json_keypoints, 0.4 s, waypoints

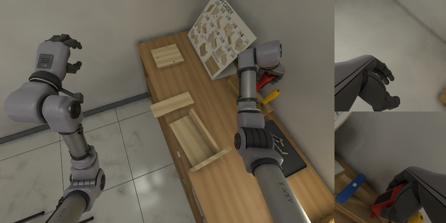R 646 -451 953, -12 -6 -99, 43 -90 0, 35, tips 15 20 124, 23 71 125, 5 71 125, -13 71 122, -32 64 109. L 581 293 1169, 74 4 -67, -67 9 -73, 36, tips 15 -21 125, 23 -72 125, 5 -72 125, -13 -73 122, -34 -73 109. Base. Head 0 66. Camera 220 0 1528, 41 0 -91, 0 -100 0
{"right": {"points": [660.1, -444.2, 1072.2, 633.7, -425.8, 953.3, 657.5, -475.8, 953.2], "thumb": [15.4, 20.4, 124.4], "index": [22.6, 70.6, 125.4], "middle": [5.0, 70.8, 125.4], "ring": [-12.9, 70.6, 122.0], "little": [-31.6, 64.1, 109.5]}, "left": {"points": [492.1, 288.5, 1249.9, 561.9, 295.6, 1148.6, 599.7, 290.5, 1189.8], "thumb": [14.7, -21.2, 124.7], "index": [22.8, -72.4, 125.2], "middle": [5.0, -72.3, 125.2], "ring": [-13.1, -73.2, 121.8], "little": [-33.5, -73.1, 109.3]}, "base": [0.0, 0.0, 0.000], "head": [0.000, 1.150]}

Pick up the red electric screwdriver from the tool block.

{"right": {"points": [660.2, -444.6, 1124.4, 637.2, -433.1, 1005.5, 654.5, -469.6, 1005.5], "thumb": [20.5, 68.0, 102.8], "index": [20.6, 42.7, 115.4], "middle": [5.0, 55.0, 119.3], "ring": [-11.8, 62.8, 120.2], "little": [-31.3, 64.7, 109.5]}, "left": {"points": [492.0, 288.3, 1249.9, 561.8, 295.4, 1148.6, 599.6, 290.2, 1189.8], "thumb": [14.8, -21.3, 124.7], "index": [22.9, -71.9, 125.0], "ring": [-13.3, -73.5, 121.7], "little": [-33.8, -73.2, 109.4]}, "base": [0.0, 0.1, 0.000]}
